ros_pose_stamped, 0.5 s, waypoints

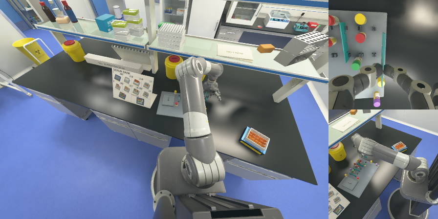R 650 -260 127, -2 -11 -99, -22 -97 11, 0, tips 0 -12 175, 30 110 168, 0 8 178, -30 110 168. Base. Camera 11 154 892, 55 -2 -83, -4 -100 0
pose: {position: {x: 0.6500, y: -0.2596, z: 0.1267}, orientation: {x: 0.992, y: -0.112, z: -0.005, w: 0.055}}
gripper: {position: 0.0000}
thumb: {thumb_x: 0.0000, thumb_y: -0.0118, thumb_z: 0.1750}
index: {index_x: 0.0303, index_y: 0.1105, index_z: 0.1681}
middle: {middle_x: 0.0000, middle_y: 0.0075, middle_z: 0.1776}
ring: {ring_x: -0.0303, ring_y: 0.1102, ring_z: 0.1684}
base: {forward: 0.0000, left: 0.0000, turn_left: 0.000}

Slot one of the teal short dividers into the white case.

pose: {position: {x: 0.5612, y: -0.3301, z: 0.1428}, orientation: {x: 0.984, y: -0.169, z: -0.020, w: 0.052}}
thumb: {thumb_x: 0.0000, thumb_y: 0.0001, thumb_z: 0.1700}
index: {index_x: 0.0303, index_y: 0.0977, index_z: 0.1749}
middle: {middle_x: 0.0000, middle_y: -0.0120, middle_z: 0.1674}
ring: {ring_x: -0.0303, ring_y: 0.0998, ring_z: 0.1748}
